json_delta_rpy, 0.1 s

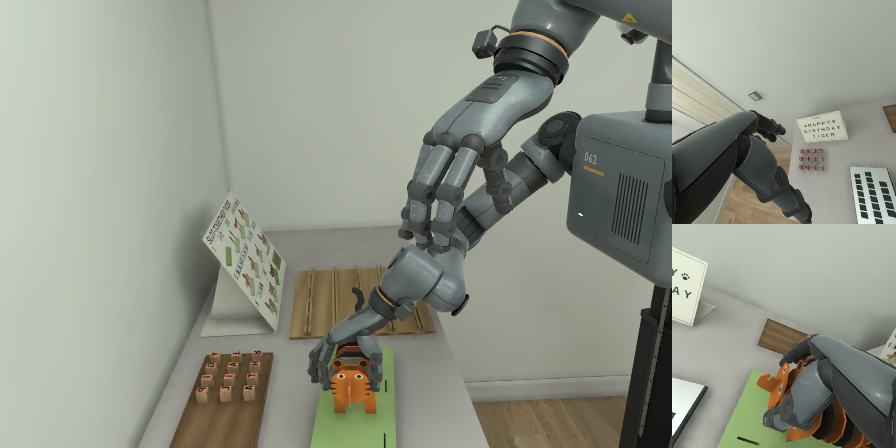R 609 48 143, 5 19 -98, 93 -37 -3, 78, tips 17 5 124, 27 87 125, 6 113 123, -18 107 120. L 539 334 532, 0 0 -100, -91 -42 0, 96, tips 17 13 122, 29 -106 123, 6 -107 125, -18 -107 121. Base. Camera 728 788 701, -13 -93 -34, -99 16 -4

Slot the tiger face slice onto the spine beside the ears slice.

{"right": {"grip": 0.84, "thumb": {"thumb_x": -0.7, "thumb_y": -4.4, "thumb_z": -0.2}, "index": {"index_x": 0.0, "index_y": 4.3, "index_z": -0.1}, "middle": {"middle_x": 0.0, "middle_y": -2.2, "middle_z": 0.0}}}
